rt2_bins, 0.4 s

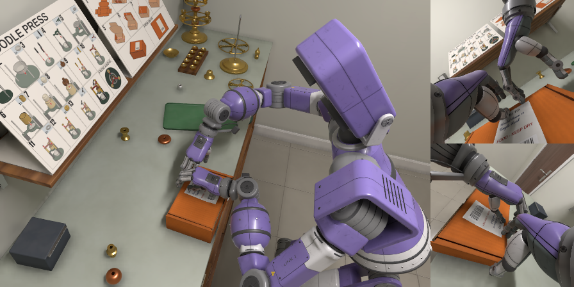R 500 -85 93, 5 -9 -99, 32 95 -6, 75, tips 15 2 124, 21 92 125, 4 92 125, -13 93 121. L 516 1 99, 66 -5 -75, -74 7 -67, 23, tips 15 -30 123, 21 -68 125, 4 -68 125, -13 -69 122. Base. Camera 321 701 1000, 12 -71 -69, -97 -24 8

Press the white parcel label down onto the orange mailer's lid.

0 128 128 128 128 128 128 52 128 128 128 128 128 128 128 128 128 128 128 128 111 129 127 126 129 128 176 128 130 128 128 128 128 128 128 128 128 128 128 128 128 128
